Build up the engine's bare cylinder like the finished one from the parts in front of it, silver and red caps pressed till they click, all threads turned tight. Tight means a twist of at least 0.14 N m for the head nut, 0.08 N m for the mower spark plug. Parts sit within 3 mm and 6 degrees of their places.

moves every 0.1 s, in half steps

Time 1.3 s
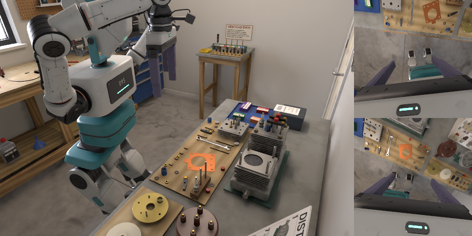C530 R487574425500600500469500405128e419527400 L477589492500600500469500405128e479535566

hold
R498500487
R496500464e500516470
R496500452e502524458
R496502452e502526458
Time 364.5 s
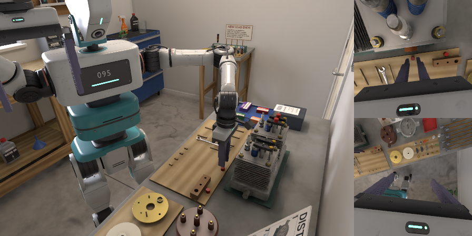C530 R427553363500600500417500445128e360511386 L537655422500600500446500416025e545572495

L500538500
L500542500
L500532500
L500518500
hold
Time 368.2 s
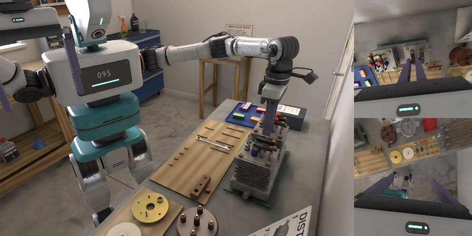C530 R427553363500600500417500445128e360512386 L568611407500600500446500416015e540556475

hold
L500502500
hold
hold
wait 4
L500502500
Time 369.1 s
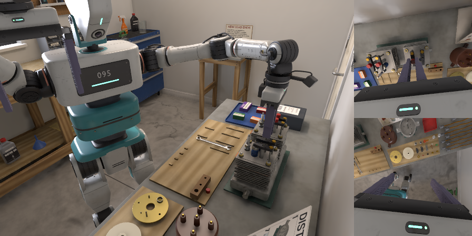C530 R427553363500600500417500445128e360512386 L568613407500600500446500416015e540557475

L500504500
L500506500
L500506500
L500508500
L500508500
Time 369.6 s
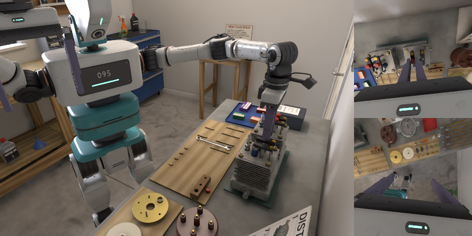C530 R427553363500600500417500445128e360512386 L568614407500600500446500416015e540558476

L500508500
L500508500
L500508500
L500508500
L500512500
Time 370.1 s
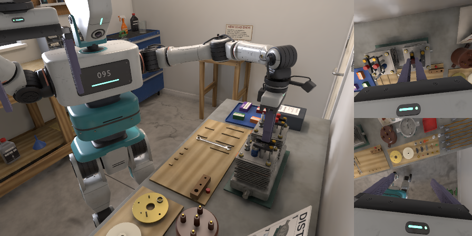C530 R427553363500600500417500445128e360512386 L568616407500600500446500416015e540558476

L500520500
L500526500
L500532500
L500534500
L500536500
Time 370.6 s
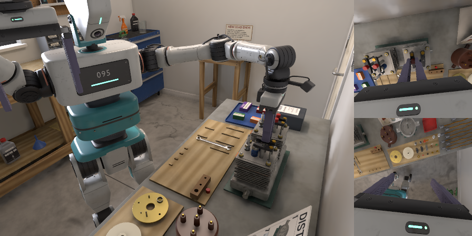C530 R426553363500600500417500445128e360511386 L568616407501600499446500416015e541559476

hold
L500534500
L500526500
L500516500
L500506500
L500498500
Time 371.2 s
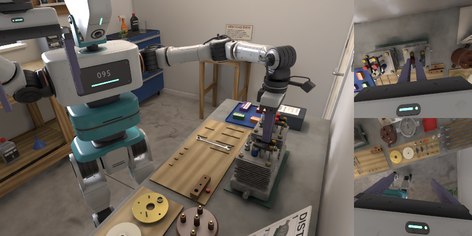C530 R427554363500600500417500445128e360512386 L568616407500600500446500416015e540559476

L500496500
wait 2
L500498500
L500500500500500500510
L500500500500500500508
hold
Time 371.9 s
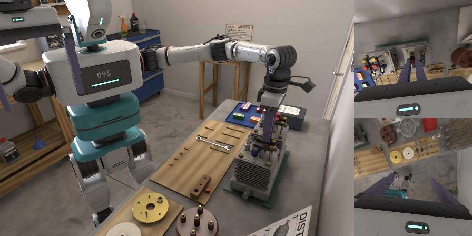C530 R427553363500600500417500445128e360511386 L568616407500600500446500416018e540559476

hold
hold
hold
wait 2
L498478499
L494456498
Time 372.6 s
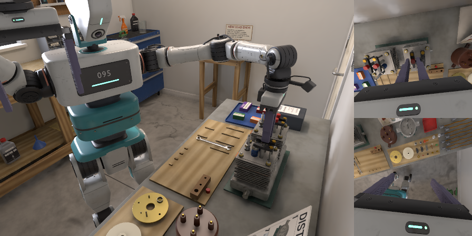C530 R427553363500600500417500445128e360512386 L568615407500600500446500416023e540558476

L479452494
L461464490
L436488483
L414516478
L404544476e503508499
